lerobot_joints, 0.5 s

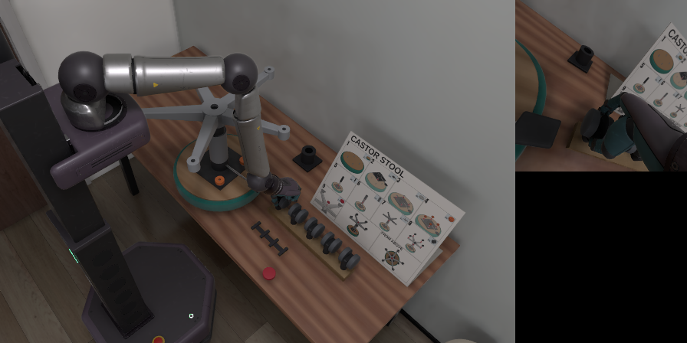R joints 31 96 -11 76 -39 -36 22, 480 -257 70, 0 1 -100, 99 -14 0, 39, tips 16 17 124, 24 65 126, 6 78 125, -9 40 61, -21 39 55. Torso joints 923. Base. Camera -189 -859 1307, 43 47 -77, 75 -67 1
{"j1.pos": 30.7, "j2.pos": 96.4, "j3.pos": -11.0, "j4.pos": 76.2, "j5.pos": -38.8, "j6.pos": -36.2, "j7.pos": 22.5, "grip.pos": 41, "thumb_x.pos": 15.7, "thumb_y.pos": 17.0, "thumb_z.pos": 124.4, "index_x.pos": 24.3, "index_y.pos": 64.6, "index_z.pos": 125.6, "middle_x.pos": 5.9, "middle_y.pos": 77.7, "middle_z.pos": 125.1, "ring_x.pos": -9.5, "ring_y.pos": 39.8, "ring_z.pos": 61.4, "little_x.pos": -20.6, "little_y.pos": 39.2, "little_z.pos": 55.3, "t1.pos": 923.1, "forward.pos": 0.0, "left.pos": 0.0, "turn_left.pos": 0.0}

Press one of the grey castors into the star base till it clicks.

{"j1.pos": 29.7, "j2.pos": 91.4, "j3.pos": -12.0, "j4.pos": 81.7, "j5.pos": -39.4, "j6.pos": -37.0, "j7.pos": 23.5, "grip.pos": 26, "thumb_x.pos": 17.7, "thumb_y.pos": 52.8, "thumb_z.pos": 113.4, "index_x.pos": 21.3, "index_y.pos": 44.6, "index_z.pos": 118.5, "middle_x.pos": 5.4, "middle_y.pos": 60.0, "middle_z.pos": 120.1, "ring_x.pos": -9.5, "ring_y.pos": 39.8, "ring_z.pos": 57.6, "little_x.pos": -20.9, "little_y.pos": 40.1, "little_z.pos": 52.6, "t1.pos": 920.0, "forward.pos": 0.0, "left.pos": 0.0, "turn_left.pos": 0.0}
